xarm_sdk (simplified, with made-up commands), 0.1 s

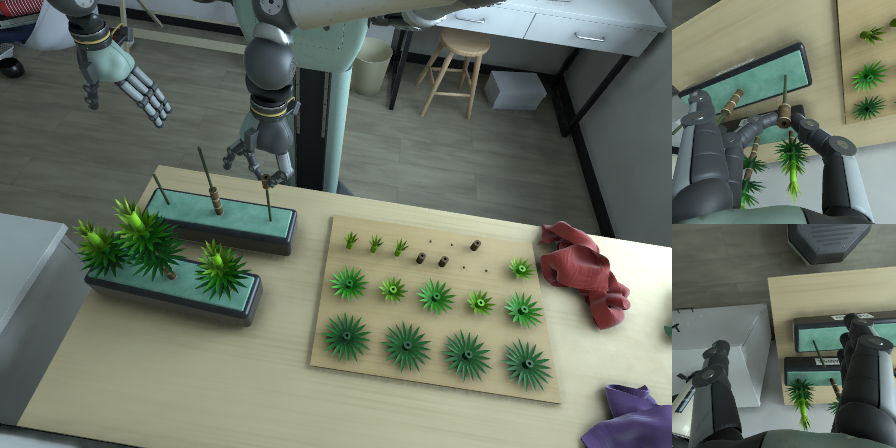R 371 -319 252, 0 0 -100, 0 100 0, 126, tips 0 -75 145, 23 74 147, 0 74 147, -23 74 147. L 477 -1 233, 13 -7 -99, 42 91 -1, 11, tips 0 15 144, 23 -87 142, 0 -13 146, -23 -79 145. Base. Camera 936 159 805, -55 -1 -84, -14 99 8
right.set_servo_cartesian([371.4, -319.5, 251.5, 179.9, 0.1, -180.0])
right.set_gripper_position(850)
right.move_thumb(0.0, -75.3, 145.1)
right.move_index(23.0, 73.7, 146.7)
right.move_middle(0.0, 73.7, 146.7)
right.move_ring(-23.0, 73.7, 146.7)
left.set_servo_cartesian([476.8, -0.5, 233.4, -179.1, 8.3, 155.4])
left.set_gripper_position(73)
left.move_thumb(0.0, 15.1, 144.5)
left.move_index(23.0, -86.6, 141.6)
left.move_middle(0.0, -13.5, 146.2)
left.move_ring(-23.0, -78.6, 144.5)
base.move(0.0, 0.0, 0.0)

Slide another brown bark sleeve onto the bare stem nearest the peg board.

right.set_servo_cartesian([371.4, -319.3, 251.6, 180.0, 0.2, -180.0])
right.move_index(23.0, 73.6, 146.8)
right.move_middle(0.0, 73.6, 146.8)
right.move_ring(-23.0, 73.6, 146.8)
left.set_servo_cartesian([477.0, -0.6, 231.1, -179.0, 8.5, 155.4])
left.set_gripper_position(0)
left.move_thumb(0.0, 7.8, 141.4)
left.move_index(23.0, -89.2, 139.8)
left.move_middle(0.0, -0.6, 141.2)
left.move_ring(-23.0, -78.2, 144.7)
base.move(-0.2, 0.1, 0.0)
